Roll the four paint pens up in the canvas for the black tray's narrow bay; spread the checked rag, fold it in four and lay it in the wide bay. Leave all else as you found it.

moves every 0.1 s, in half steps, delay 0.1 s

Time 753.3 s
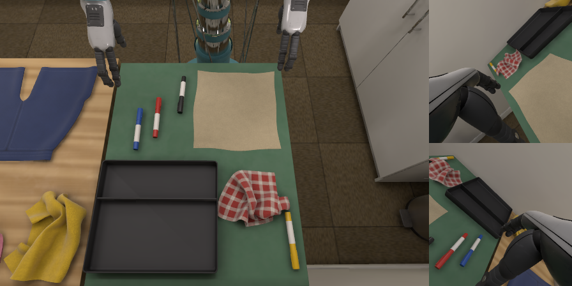C567 R442621353500600500498500400096t515488623i521606624m504606625e423619429 L542622367500600500502500600096t515512623i521394624m504394625e570622438

hold
B501501496
B502502486
B504504473
B506507460
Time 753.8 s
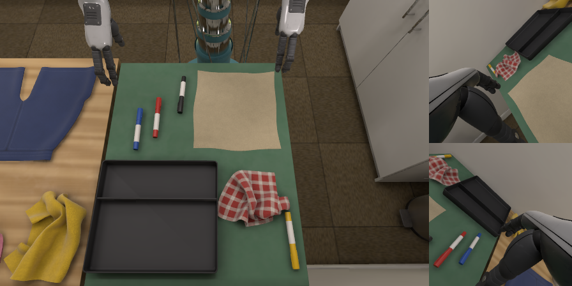C567 R439621354500600500495500400096t515488623i521606624m504606625e423619430 L540622365500600500505500600096t515512623i521394624m504394625e570622437

B507509448
B509510439
B510511433
B511512429
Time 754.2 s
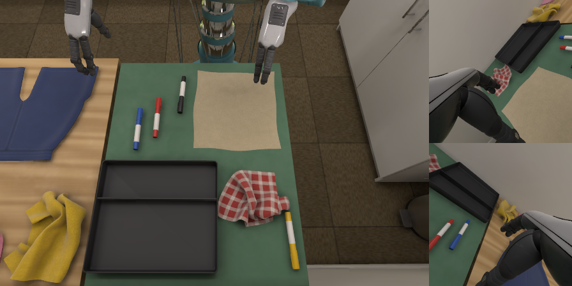C567 R426621362500600500478500402096t515488623i521606624m504606625e423619439 L527622356500600500522500598096t515512623i521394624m504394625e569622422

B511512428
B511511430
B510511434
B509510440
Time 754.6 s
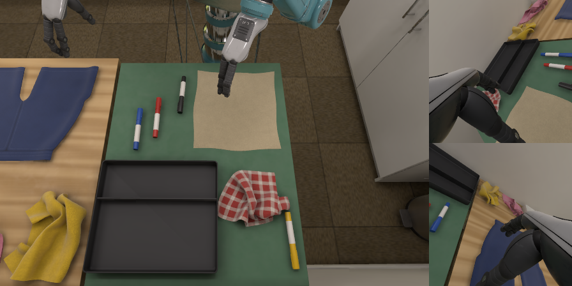C567 R411621375500600500457500410096t515488623i521606624m504606625e425619451 L508622347500600500543500590096t515512623i521394624m504394625e564622402

B507508448
B506506459
B504505472
B502503485
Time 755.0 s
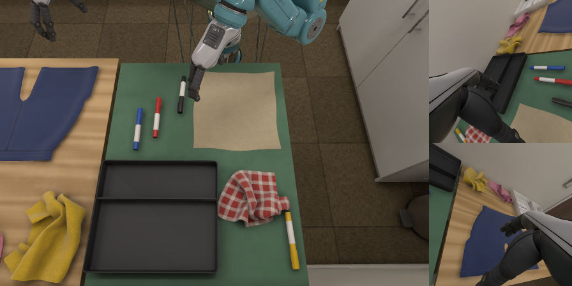C567 R403621386500600500444500417096t515488623i521606624m504606625e428619459 L494622344500600500556500583096t515512623i521394624m504394625e557622389

hold
hold
hold
hold
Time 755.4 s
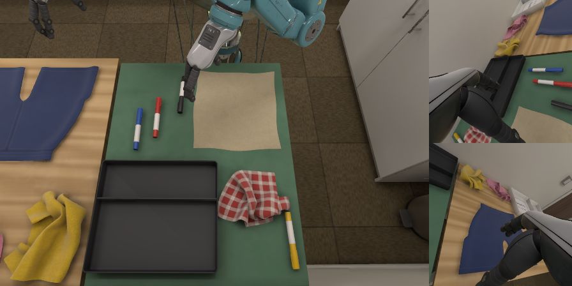C567 R402621387500600500443500418096t515488623i521606624m504606625e429619461 L493622344500600500557500582096t515512623i521394624m504394625e556622387

R500502500 L500502500
R500512500e498510499 L500510500e496510503
R500528500e496526500 L500528500e493528505
R500542500e496542500 L498544499e490542511
R500550500e499546502 L499554497501500498500e491548513
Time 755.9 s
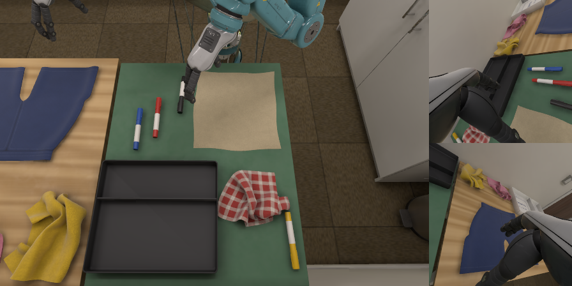C567 R402624387500600500443500418096t515488623i521606624m504606625e429622461 L493625344500600500557500582096t515512623i521394624m504394625e556625388

R500554500e500546504 L499562497504500497500e497546510
R500548500500500500500e496544503 L498560499504500497500e500544504
R500536500e493542496 L498548499504500497500e496542498
R500520500e490536488 L498530499e489538490
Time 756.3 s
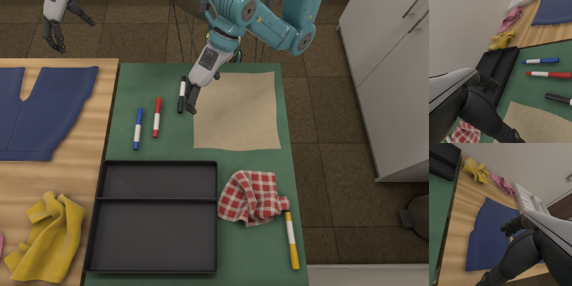C567 R402635387500600500443500418096t515488623i521606624m504606625e428632462 L493638343502600502557497582096t515512623i521394624m504394625e555635390

Re491520491 Le493520492
hold
hold
hold
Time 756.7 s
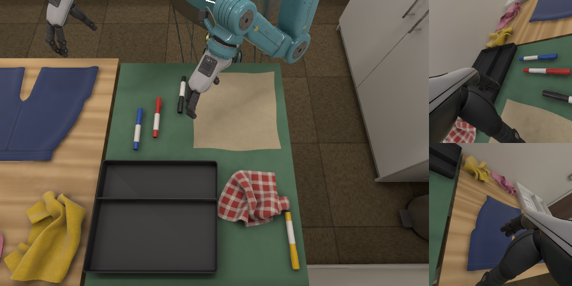C567 R402638387500600500443500418096t515488623i521606624m504606625e427637460 L493642343502600503557497582096t515512623i521394624m504394625e553640388

hold
L516504479498506499500t500496501i500504501m500504500e534494470
R500500500 L531506458496512498500t500490501i500510501m500510500e554486452
L536506449496516498500t500489501i500512501m500512500
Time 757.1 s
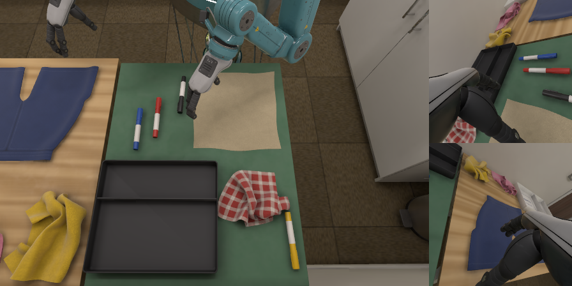C567 R402638388500600500443500418096t515488623i521606624m504606625e427637461 L494642342503600502559497581096t515511623i521395625m504394625e556639386

L535504450497516496500t500488500i500512500m500512500
L535504450497514496500t500488500i500511500m500512500
L536506449496514498500t500488500i500511500m500512500
L535506450496516498500t500487500i500512500m500512500
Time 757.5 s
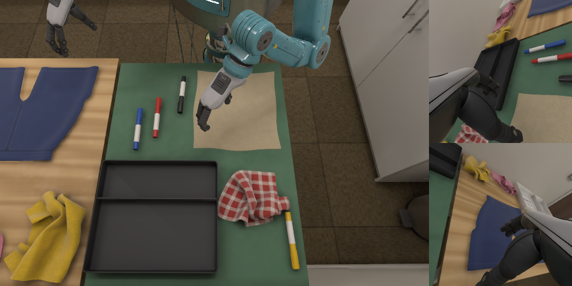C567 R402638387500600500443500418096t515488623i521606624m504606625e427637460 L502643331505600500567497574072t515497624i521411625m504409625e566636378

L535504450496516498500t500497500i500501500m500501500
L533504450496514498500t500493500i500503500m500501500
L535506450496514498500t500498500i500503500m500504500
L535506450496516498500t500497500m500505500
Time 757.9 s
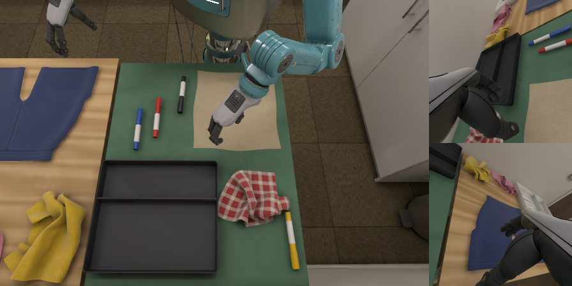C567 R402638387500600500443500418096t515488623i521606624m504606625e427637460 L509644320506600497575497566055t515487624i521418626m504417625e574632374

L535506450496516498500t500498500m500505500
L535506450496514498500t500494499i500504499m500501499
L535506450496514498500t500499500i500501500m500501500
L535504450495514497500
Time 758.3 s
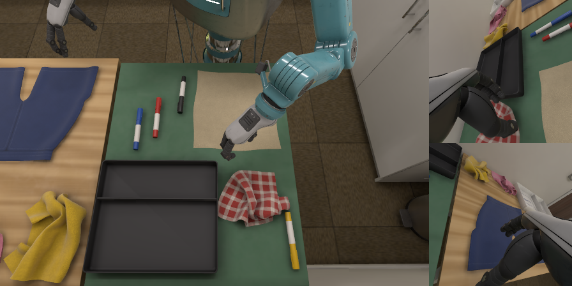C567 R402638387500600500443500418096t515488623i521606624m504606625e427637460 L517646309507600494583498556046t515483624i521423625m504422625e580628369

L535504450494514499500
L535506450496516500500i500499500e511484483
L537506451496516498500
L535506450496514498500
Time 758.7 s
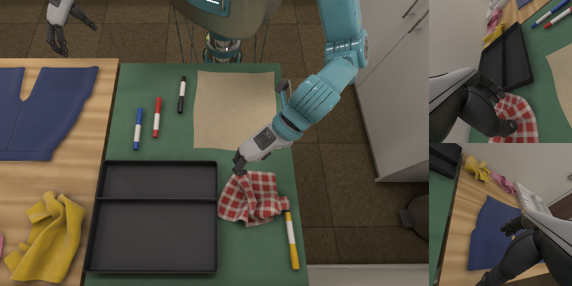C567 R402638387500600500443500418096t515488623i521606624m504606625e427637460 L525647298507599490588499547046t515483624i521423626m504422625e583623365

L535506450496514500500
L537504451496514500500
L535504450495514497500
L535506450495516497500
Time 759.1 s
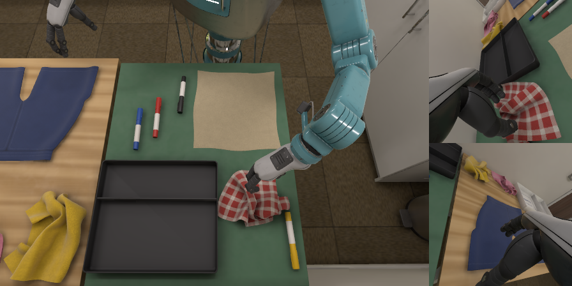C567 R402638387500600500443500418096t515488623i521606624m504606625e427636461 L532648287506599486593499537046t515483624i521423625m504422625e585619360

L535506450496516500500
L535506450496514500500
L534506452496514500500
L533512454496516500500
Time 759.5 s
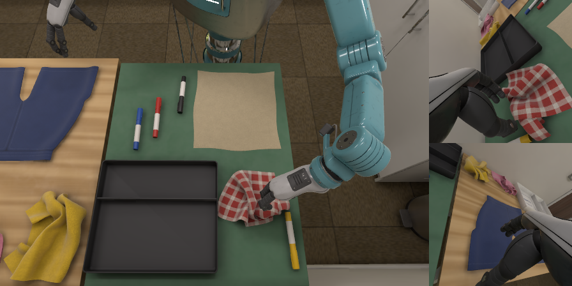C567 R402638387500600500443500418096t515488623i521606624m504606625e427636461 L540649276505598482597500526046t515483624i521423625m504422625e585614353

L533518454496516498500
L533524454495514497500
L531526458494514499500
L523536469496514500500
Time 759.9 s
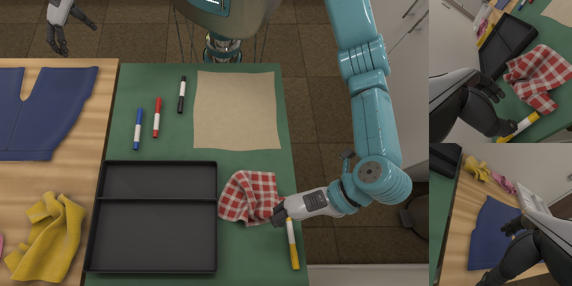C567 R402638387500600500443500418096t515488623i521606624m504606625e427636461 L547653266503598479599500514046t515483624i521423625m504422625e581609345

L515544481496514500500
L507532490
L501512498
hold
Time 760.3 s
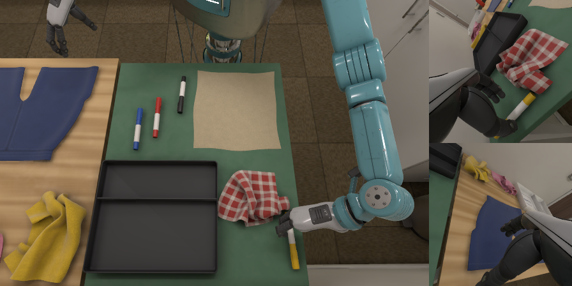C567 R402638387500600500443500418096t515488623i521606624m504606625e427636461 L551660261501597476600501505046t515483624i521423625m504422625e576607340

hold
L497508496
L496518495500498500500
L493530496500496500500
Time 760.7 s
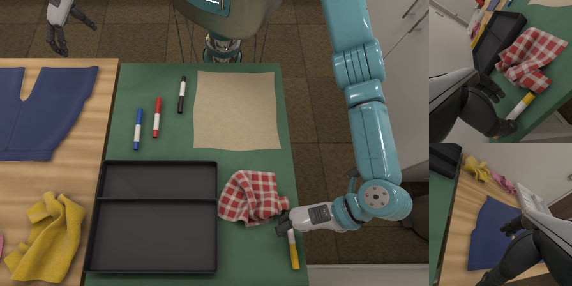C567 R402638387500600500443500418096t515488623i521606624m504606625e427636461 L550661261501597476600500505046t515483624i521423625m504422625e576607340

L495536497500494500500
L496532498
L498524499
hold
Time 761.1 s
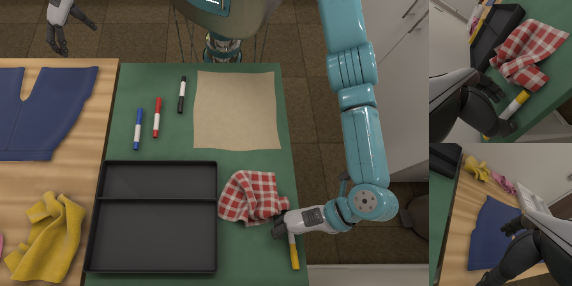C567 R402638387500600500443500418096t515488623i521606624m504606625e427636461 L549668260502597476600500509046t515483624i521423625m504422625e573608339

L500504500t500497500i500503500m500503500
Lt500495500i500505500m500505500
Li500505500m500505500
Lt500495500i500505500m500505500
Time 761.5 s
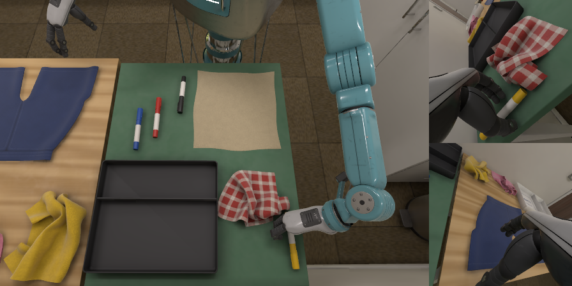C567 R402638387500600500443500418096t515488623i521606624m504606625e427636461 L549669260502597476600500508042t515482624i521425625m504425625e572608339

Lt500496500i500505500m500505500
Lt500496500i500505500m500505500
Lt500496500i500505500m500505500
Lt500496500i500506500m500505500
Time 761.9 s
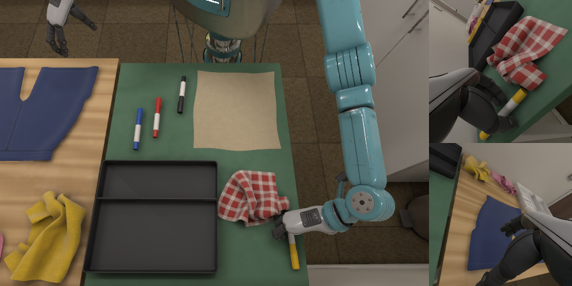C567 R402638387500600500443500418096t515488623i521606624m504606625e427636461 L549669260502597476600500508031t515476625i521430626m504431625e572608339

Lt500495500i500506500m500505500
Lt500495500i500506500m500505500
Lt500495500i500506500m500505500
Lt499495500i500507500m500505500
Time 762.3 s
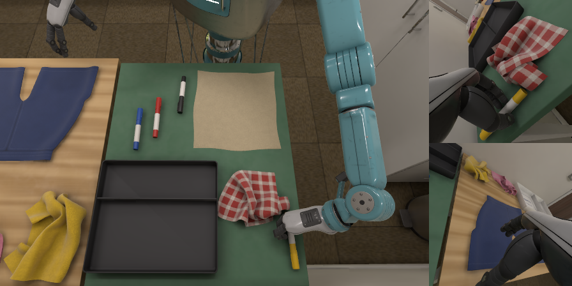C567 R402638387500600500443500418096t515488623i521606624m504606625e427636461 L549669260502597476600500508020t516471625i521436626m504437625e572608339

Lt499495500i500507500m500505500
Lt500495500i500507499m500505500
Lt500499500i500504499m500501500
Lt501493498i500506498m500502499
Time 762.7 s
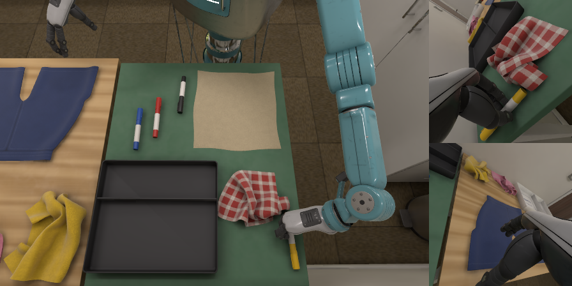C567 R402638387500600500443500418096t515488623i521606624m504606625e427636461 L549669260502597476600500508011t515468625i521441626m504442626e572608339

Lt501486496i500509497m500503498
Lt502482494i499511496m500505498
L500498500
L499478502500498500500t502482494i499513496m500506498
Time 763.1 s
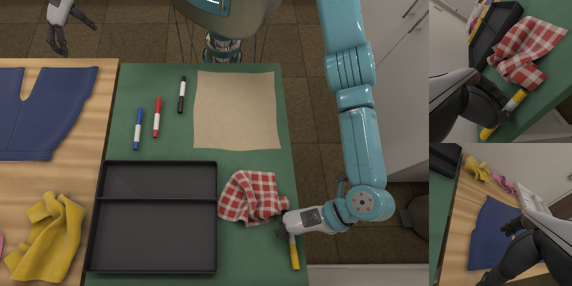C567 R402638387500600500443500418096t515488623i521606624m504606625e427636461 L549669260502597476600500509009t515467625i521443626m504443625e572608339

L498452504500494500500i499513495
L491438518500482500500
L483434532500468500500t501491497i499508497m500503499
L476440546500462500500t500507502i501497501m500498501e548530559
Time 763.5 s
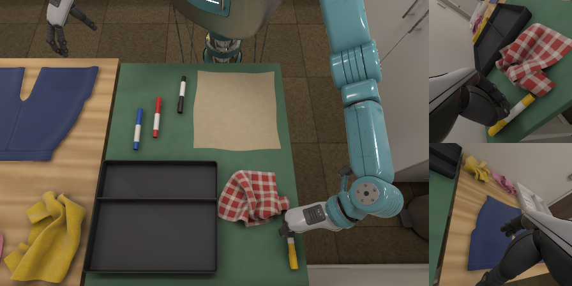C567 R402638387500600500443500418096t515488623i521606624m504606625e427636461 L549661262504597476599500515000t515457622i521448624m504448624e578610343

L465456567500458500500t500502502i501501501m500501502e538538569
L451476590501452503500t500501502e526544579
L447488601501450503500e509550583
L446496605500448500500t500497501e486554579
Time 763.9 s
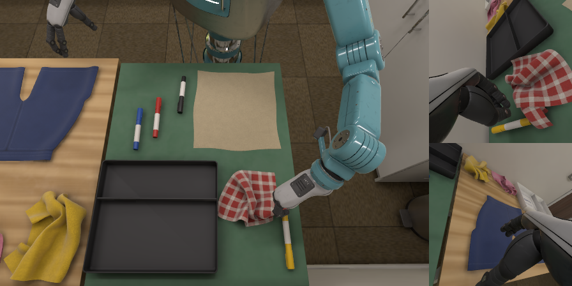C567 R402638387500600500443500418096t515488623i521606624m504606625e427637460 L541651276512597478589499545000t515460624i521448626m504448625e586618358

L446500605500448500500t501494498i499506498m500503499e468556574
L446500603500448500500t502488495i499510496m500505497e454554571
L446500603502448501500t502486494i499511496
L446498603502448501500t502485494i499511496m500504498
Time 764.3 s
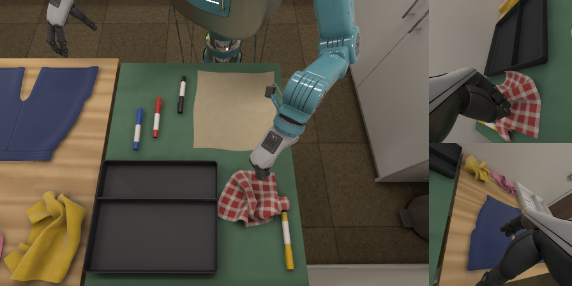C567 R402638387500600500443500418096t515488623i521606624m504606625e427637460 L530651299519597484566500576000t515458624i521449625m504451625e581629375

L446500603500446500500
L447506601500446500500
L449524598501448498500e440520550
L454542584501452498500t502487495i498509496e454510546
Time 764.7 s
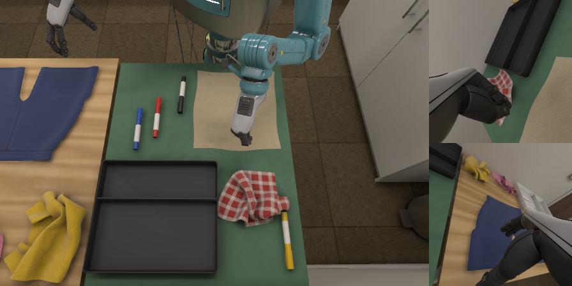C567 R402638387500600500443500418096t515488623i521606624m504606625e427637460 L519651321522597492531501595000t514457624i522451625m504452624e565638389

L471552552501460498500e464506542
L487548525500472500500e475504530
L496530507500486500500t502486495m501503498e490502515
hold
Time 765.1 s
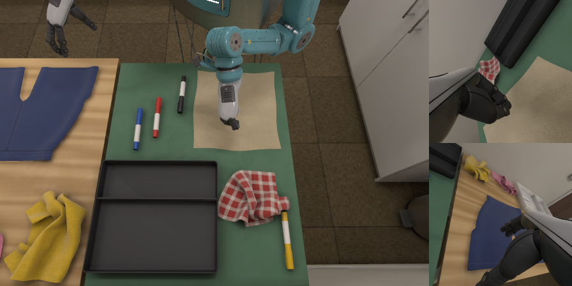C567 R402638387500600500443500418096t515488623i521606624m504606625e427637461 L513661334524597499501500600000t514457624i522451625m504452624e557639398

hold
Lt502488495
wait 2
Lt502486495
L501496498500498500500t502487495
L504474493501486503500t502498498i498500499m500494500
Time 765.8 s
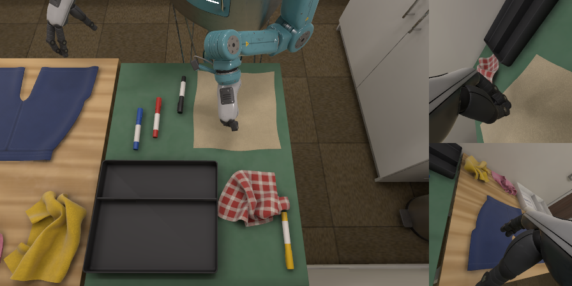C567 R402638387500600500443500418096t515488623i521606624m504606625e427637461 L513662334524597500499500600000t514457624i522450625m504451624e557639399

L508452480500472504500t501516501i500485501m500483502
L524448445499458506500t501524501i500476500m500474501
L543456412498446508500t500525501i501477500
L553474394497440510500i499484500m500486500
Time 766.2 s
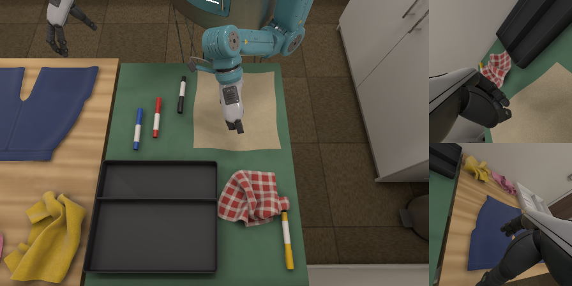C567 R402638387500600500443500418096t515488623i521606624m504606625e427637461 L515654328521598504480500598015t515468624i522439626m504437626e549640394

L554490388494440511500i499493500e461486419
L555498386494440508500i499497500e469480416
L557500386492440507500e470472415
L556500387490440506500e473464414
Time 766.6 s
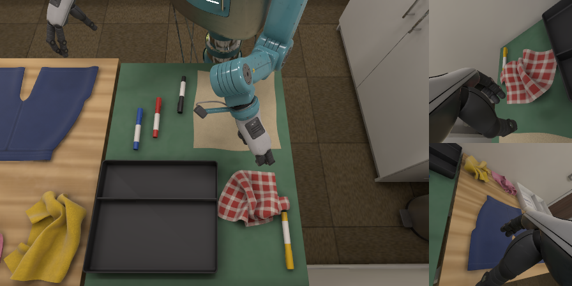C567 R402638387500600500443500418096t515488623i521606624m504606625e427637460 L526651305510599509439499579045t515483624i521423626m504423626e539637376

L556500387490440506500
L556500387488440505500
L553504390487442502500
L547516405488448501500
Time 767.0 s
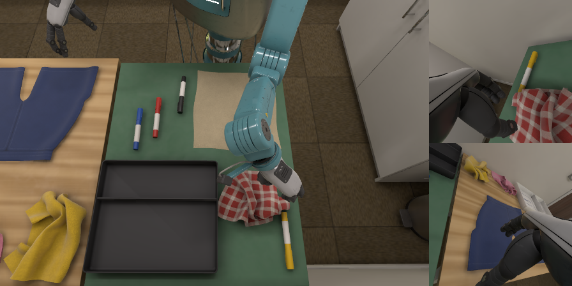C567 R402638387500600500443500418096t515488623i521606624m504606625e427637461 L538651281502600506411499545046t515484624i521423626m504423626e533627356

L541528417490454502500
L531538435490460502500
L520548461491464500500
L509546482492474498500
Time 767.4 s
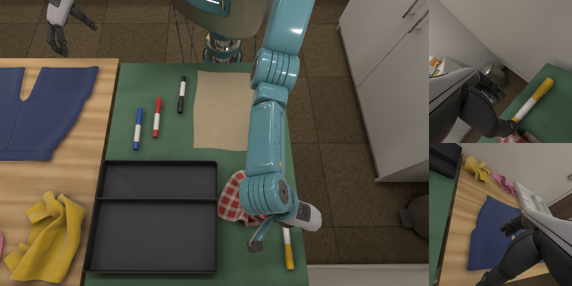C567 R402638387500600500443500418096t515488623i521606624m504606625e427637461 L547656263499600500401499511046t515484624i521423626m504423626e532611339

L505524494
hold
hold
L500502500500500500500
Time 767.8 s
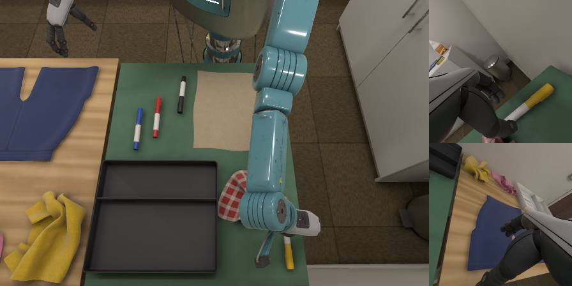C567 R402638387500600500443500418096t515488623i521606624m504606625e427637461 L548662261500600497400500499046t515484624i521423626m504423626e533606335

hold
hold
L500506500t500494500i500505500m500505500
L499516502
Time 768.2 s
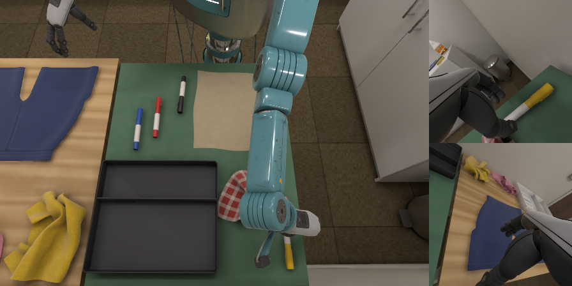C567 R402638387500600500443500418096t515488623i521606624m504606625e427637461 L548662261500600497400500499046t515484624i521423626m504423626e533606334

L497526501t500498500i500502500m500502500
L497532501t501495499i500503499m500502499
L497526501t500499500i500502500m500502500
L497520501t500497500i500504500
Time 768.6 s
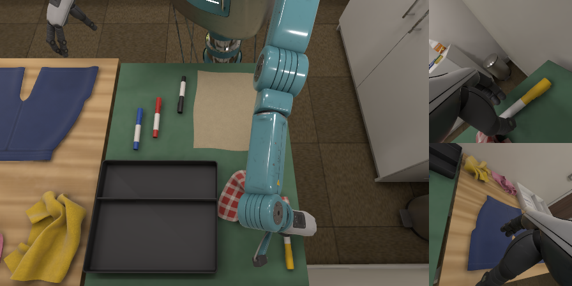C567 R402638387500600500443500418096t515488623i521606624m504606625e427637461 L548667261500600497400500499037t515479624i521427625m504427625e533604334

Lt501492499i500506499m500503499
L499504502t500500501i500499500m499500500
Lt500502500i500498500
Lm500499501
